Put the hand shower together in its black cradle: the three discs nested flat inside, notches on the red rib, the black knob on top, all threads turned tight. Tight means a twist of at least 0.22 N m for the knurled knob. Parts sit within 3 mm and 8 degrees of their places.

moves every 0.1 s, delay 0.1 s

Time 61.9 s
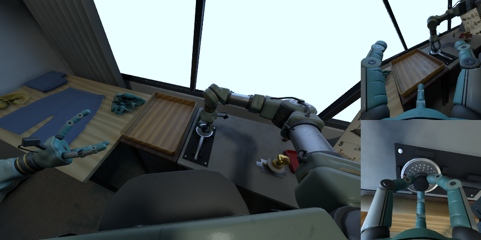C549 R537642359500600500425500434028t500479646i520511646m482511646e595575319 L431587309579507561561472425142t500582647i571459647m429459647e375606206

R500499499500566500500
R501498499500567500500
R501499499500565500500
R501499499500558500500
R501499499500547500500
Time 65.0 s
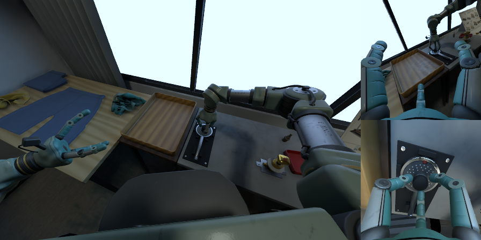C549 R538642359500600500586500449040t500472646i524514647m476514646e594563321 L431587309579507561561472425142t500582647i571459647m429459647e375606206

R501499499500434500500
R501499499500434500500
R501499499500434500500
R501499499500433500500
R500498499500433500500
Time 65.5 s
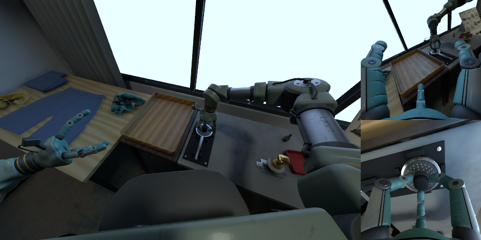C549 R538642359500600500585500553040t500472646i524514647m476514646e593557322 L431587309579507561561472425142t500582647i571459647m429459647e375606206

R500498499500433500500
R501498499500435500500
R501499499500442500500
R501499499500453500500
R501499499500471500500
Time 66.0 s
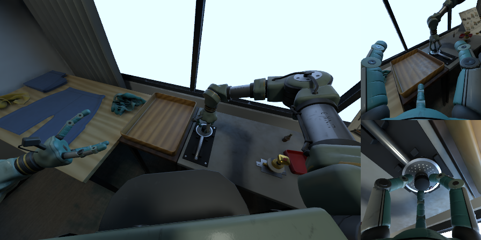C549 R538641359500600500494500600040t500472646i524514647m476514646e591552323 L431587309579507561561472425142t500582647i571459647m429459647e375606206

hold
R501499499500497500500
hold
hold
Rt500504501i495497500m503498501
R500500499
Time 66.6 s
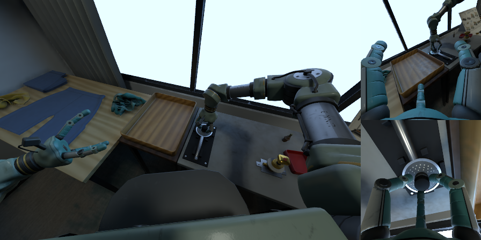C549 R538642359500600500469500595040t500472646i524514647m476514646e591551323 L431587309579507561561472425142t500582647i571459647m429459647e375606206

Rt500505500m504498500
Rt500506500i500500499m505497500
Rt500506500m505497500
R502499498500503500500t500503500m501500500
R501499499500516500500t500504497i492495497m507496496
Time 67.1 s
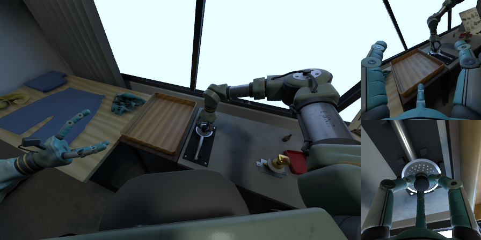C549 R538642359500600500469500595031t500479647i522513647m480512648e591551323 L431587309579507561561472425142t500582647i571459647m429459647e375606206

R501499499500532500500t500509495i485491494m513492493
R501499499500548500500t500512494i480489491m517489490
R501499499500559500500t500510496i484493494m514491493
R501498499500565500500t500508497i487495496m511493495
R501498499500567500500
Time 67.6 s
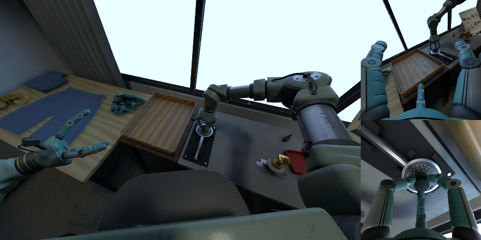C549 R538642358500600500525500597028t500480646i520511646m481511646e591554323 L431587309579507561561472425142t500582647i571459647m429459647e375606206

R501499499500567500500i487495495
R501499499500567500500
R501499499500566500500t500510496i485494494m513492494e504515497
R501499499501566500500t500509497i487496495m511493495
R501499499500567500500
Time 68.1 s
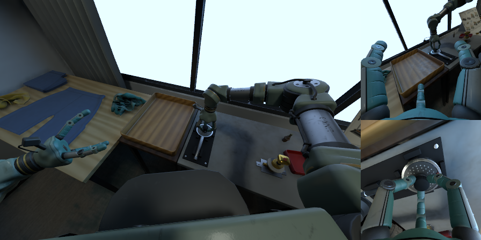C549 R538642359500600500598500522028t500480646i520511646m481511646e593559322 L431587309579507561561472425142t500582647i571459647m429459647e375606206

R501499499500567500500t500509496i486495494m512492494
R501499499500567500500i487495494m511493494
R501499498500566500500i487495495
R500499498500566500500
R500499498500567500500i486495494m512493494
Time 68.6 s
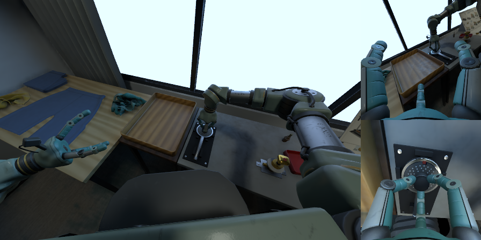C549 R538642359500600500564500423028t500480646i520511646m481511646e595566320 L431587308579507561561472425142t500582647i571459647m429459647e375606206

R501499499500567500500
R501499499500567500500i487495495m511493495
R501499499500566500500t500510496i486494494m513492494
R500499499500566500500t500508497i487495495m512493495
R500499499500566500500t500510496i486494494m513492494
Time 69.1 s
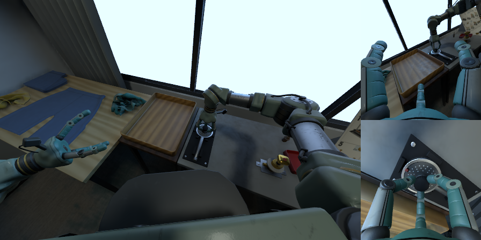C549 R538642358500600500461500408028t500480646i520511646m480511646e595572319 L431587309579507561561472425142t500582647i571459647m429459647e375606206

R500498499500567500500t500508496i487495495m512493495
R500499499501567500500
R500499499501567500500
R500499499500566500500
R501499500500565500500
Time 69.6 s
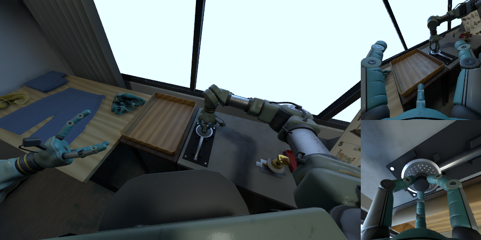C549 R538642358500600500400500493028t500479646i520511646m480511647e595580317 L431587309579507561561472425142t500582647i571459647m429459647e375606206

R501499500500558500500
R501499500500547500500
R501499499500529500500
hold
hold
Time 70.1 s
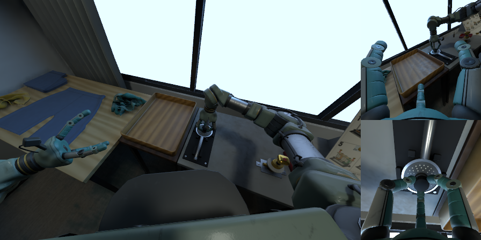C549 R538643359500600499429500571028t500479646i520512646m481511647e593586316 L431587309579507561561472425142t500582647i571459647m429459647e375606206

hold
R501498499t500506498i490497496m509495496
R501497499500498500500t500502499i497499499m503498499
R501497499500485500500t500499500i501500500m499500500
R501498499501469500500t500498500i502501500m498501500
R500498499501453500500t500497500i503501500m498502500
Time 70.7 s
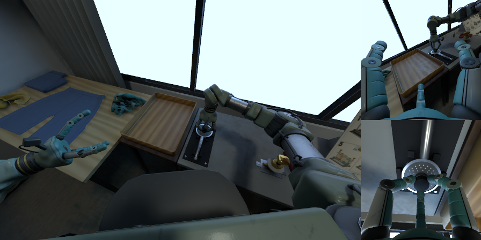C549 R538642358500600499426500568030t500478646i521512647m479511647e593586316 L431587309579507561561472425142t500582647i571459647m429459647e375606206

R500499499500443500500t500496500i503501500m497503500
R500498499500438500500t500496500m497503500
R501499500500437500500t500496500
R501499499500437500500m499501500
R501499499500437500500
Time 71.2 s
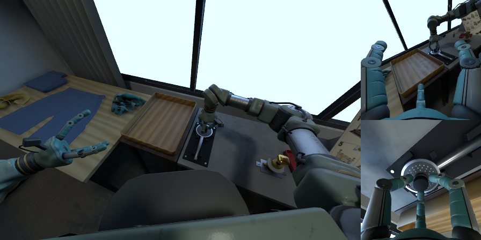C549 R537642359500600500401500484040t500473646i524514647m475514647e595579318 L431587309579507561561472425142t500582647i571459647m429459647e375606206

R501498499500437500500
R501498499500436500500
R501498499500436500500
R500499499500437500500
R500499499500437500500
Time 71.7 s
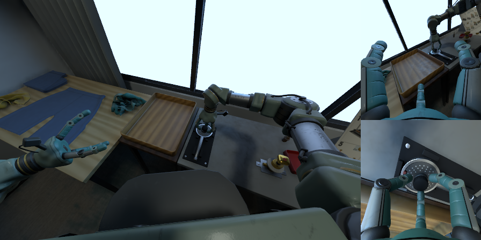C549 R538642359500600500465500406041t500472646i524514647m475514647e595571319 L431587309579507561561472425142t500582647i571459647m429459647e375606206

R500499499500437500500
R501498499500436500500
R501498499500436500500
R501498499500436500500
R500498499500437500500
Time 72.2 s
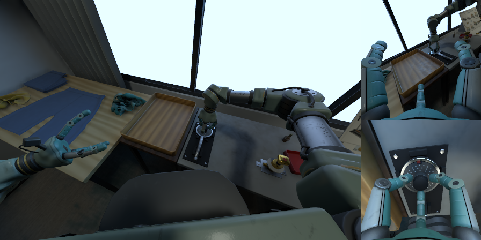C549 R537642359500600500563500423041t500472646i524514647m475514647e594564321 L431587309579507561561472425142t500582647i571459647m429459647e375606206

R501499499500437500500
R501499499500438500500
R501499499500444500500
R500499499500455500500
R500499499500472500500
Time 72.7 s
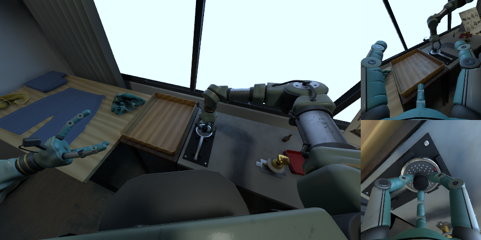C549 R537642359500600500599500513041t500472646i524514647m475514647e593559322 L431587309579507561561472425142t500582647i571459647m429459647e375606206

hold
hold
hold
Rt500504501i496498500m505497500
Rt500504501i495497500
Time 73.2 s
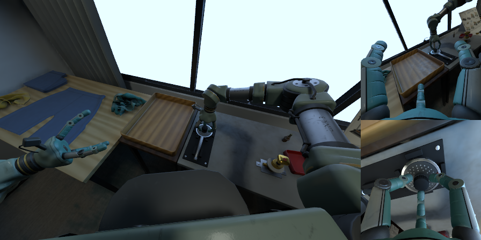C549 R537642359500600500593500537041t500472646i524514647m475514647e592558322 L431587309579507561561472425142t500582647i571459647m429459647e375606206

R501500499t500505500m505497500
Rt500506500i495497500m505497500
R501500499t500506499i499500499m503498499
R501500499500502500500t500505498i494496497m507496497
R501500499500513500500t500513494i482490491m518490491
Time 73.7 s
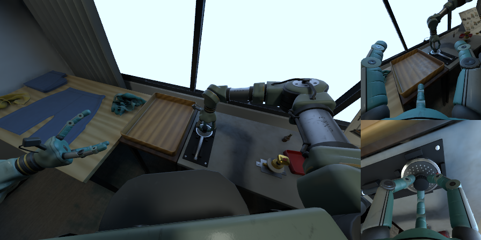C549 R537642359500600500593500536031t500478647i521512647m480511647e593558323 L431587309579507561561472425142t500582647i571459647m429459647e375606206

R501500500500528501500t500521489i473484483m527485483
R501499500500545501500t500523487i470484480m529483480e501513499
R501499500500556500500i471485481
R501499500500562500500t500522488m527482481
R501499500500564500500i470485482
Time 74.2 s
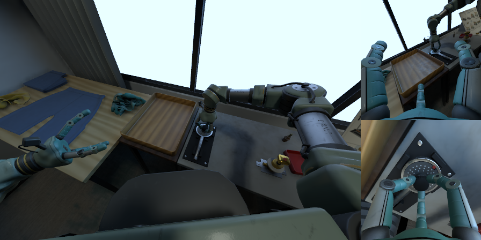C549 R537642359500600500597500475027t500479646i520510646m483512646e593561322 L431587309579507561561472425142t500582647i571459647m429459647e375606206

R501499499500565500500
R501499499500565500500
R501499499500565500500
R501499499500565500500
R501499499500565500500
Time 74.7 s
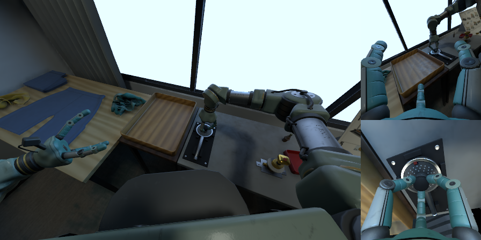C549 R537642359500600500525500403027t500479646i520510646m482511646e594567321 L431587309579507561561472425142t500582647i571459647m429459647e375606206

R501499500500565500500
R501499500500565500500i470486481
R500499500500565500500
R500499500500565500500
R500499499500562500500
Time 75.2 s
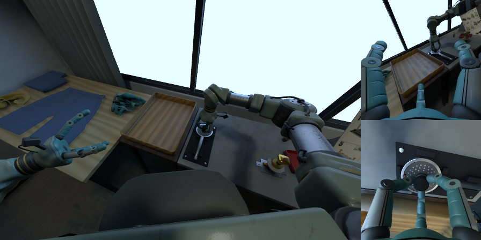C549 R537642359500600499427500432027t500479646i520510646m483512646e595574319 L431587309579507561561472425142t500582647i571459647m429459647e375606206

R501499499500549500500i469488482m525480482
R501499499500533500500
R500499499500517500500i467491481m522478482
hold
Ri466493481m521477482
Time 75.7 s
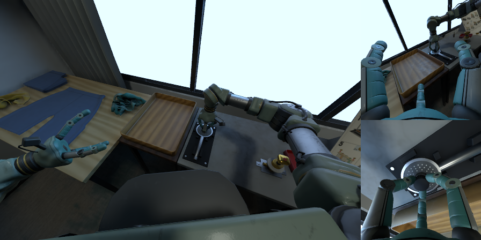C549 R537642359500600499401500485027t500479646i522507646m485514646e594578318 L431587309579507561561472425142t500582647i571459647m429459647e375606206

R500499499501501500500
Ri465494481m521476482
hold
Rt501522488m521475482
R500499499500500500500t500511495i482494492m513489493
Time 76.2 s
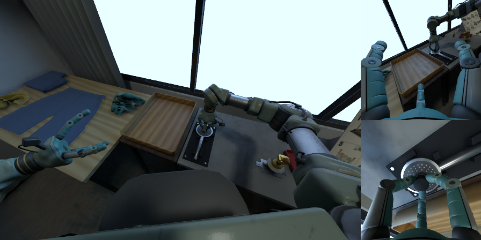C549 R537642359500600500401500485027t500479646i521508646m485513646e594578318 L431587309579507561561472425142t500582647i571459647m429459647e375606206

Rt500501500i500499500m501500500
R501498499500499500500t500499500i501501500m499501500
R501498499500498500500t500498500i501502500m498501500
R501498499500498500500t500497500i502502500m497501500
R501497500500498500500t500492500i505505500m491503500
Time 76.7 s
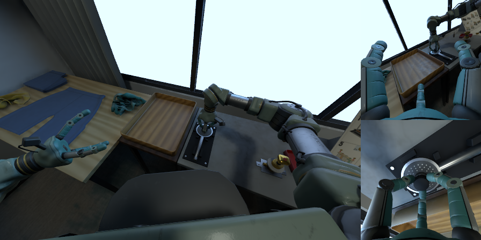C549 R537642359500600499401500483032t500476646i524509646m483515646e594578318 L431587309579507561561472425142t500582647i571459647m429459647e375606206

R501496500500498500500t500484500i512511500m483506500
R501495499t500484500i512511500m483506500
R501491499t500489500
R501485498501500500500t500495500i504504500m494502500
R501478496502500501500
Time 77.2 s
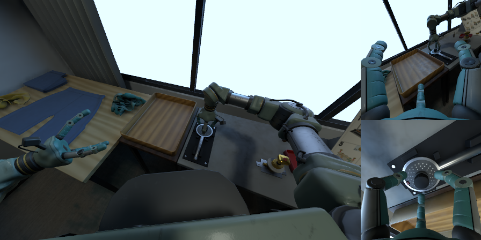C549 R537640359500600500402500481067t500458647i537520647m465521646e594577318 L431587309579507561561472425142t500582647i571459647m429459647e375606206

R502473491505500501500
R503470486508500501500m499500500
R504469480511500502500
R504469476513500502500
R504469474515500502500
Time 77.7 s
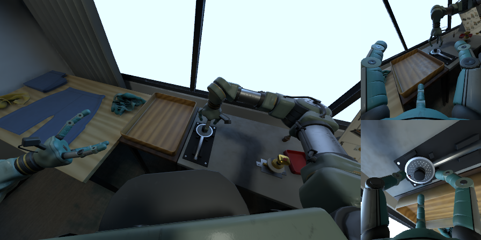C549 R538627354498599512402501481069t500457647i537521647m463521646e601572316 L431587309579507561561472425142t500582647i571459647m429459647e375606206

R504471473515500502500
R504474473515500502500
R504480475513500502500
R504487479512500502500
R503493484509500502500
